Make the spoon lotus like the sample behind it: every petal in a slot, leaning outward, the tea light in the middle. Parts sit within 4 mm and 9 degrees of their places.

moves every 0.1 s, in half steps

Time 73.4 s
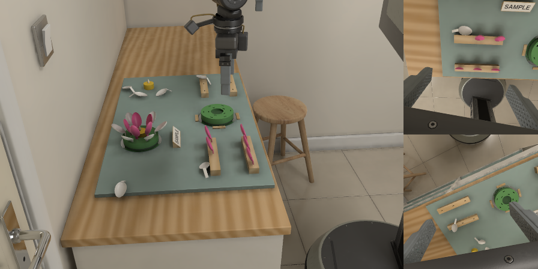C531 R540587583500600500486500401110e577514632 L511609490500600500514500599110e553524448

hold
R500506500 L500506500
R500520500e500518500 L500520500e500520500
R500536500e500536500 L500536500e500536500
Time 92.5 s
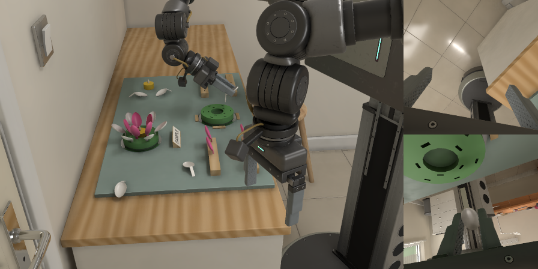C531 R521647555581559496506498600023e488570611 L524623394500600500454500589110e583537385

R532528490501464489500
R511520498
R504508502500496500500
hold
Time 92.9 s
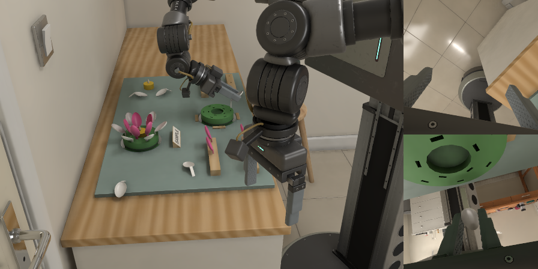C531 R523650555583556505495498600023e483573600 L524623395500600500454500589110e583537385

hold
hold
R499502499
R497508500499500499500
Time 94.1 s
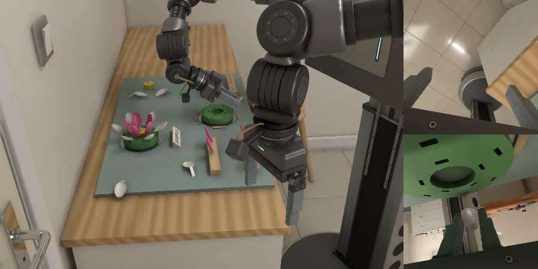C531 R523655554583556505495498600023e483575599 L524623395500600500454500589110e583537385

R500512500
R500512500
R500510500
hold
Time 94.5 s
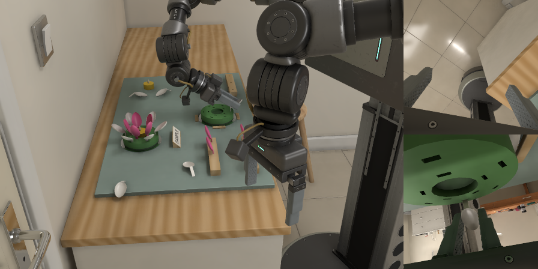C531 R523657554583556505495498600023e483577598 L524623395500600500454500589110e583537385

hold
hold
R501500499500500500511
hold
hold
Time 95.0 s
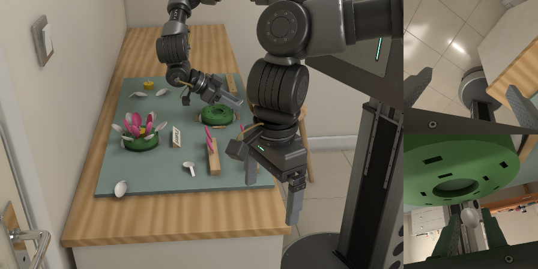C531 R523657554583556505495498600034e482577598 L524623395500600500454500589110e583537385

hold
R501492501
R501474501e501478507
R500454500
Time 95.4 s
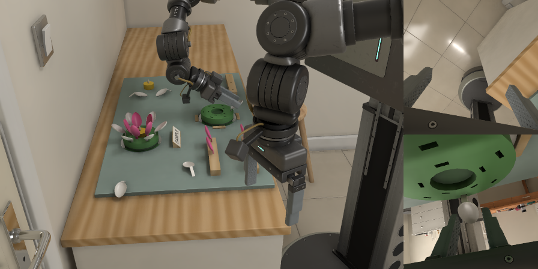C531 R523654554583556505495498600034e483576599 L524623395500600500454500589110e583537385

R500436500
R500420500500500500503
R500404500
R500406500e513440518
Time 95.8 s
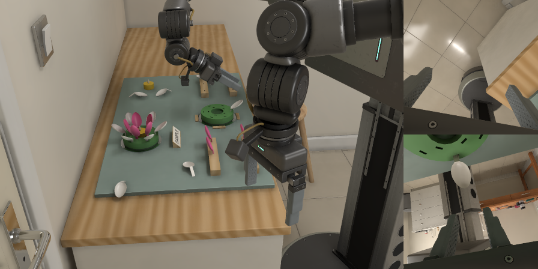C531 R523638554583556505496499600037e485567603 L524623395500600500454500589110e583537385

R500426500e511444509
R500454500e509458498
hold
R500494500
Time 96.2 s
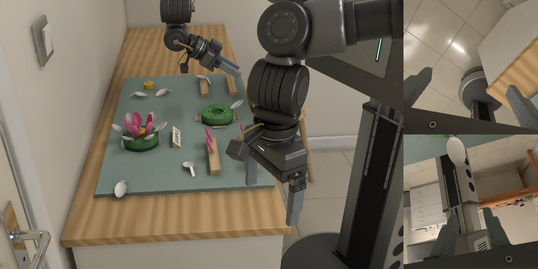C531 R523629554583556505495498600037e486558604 L524623394500600500454500589110e583537385

hold
hold
hold
B500500494
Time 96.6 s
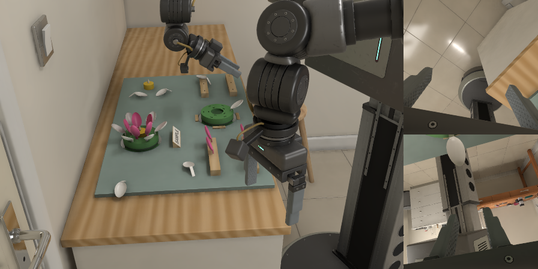C531 R523629554583556505495498600037e486558604 L524623395500600500454500589110e583537385

B500500483
B500500469
L497498505 B500500458
R500502506 B500500447
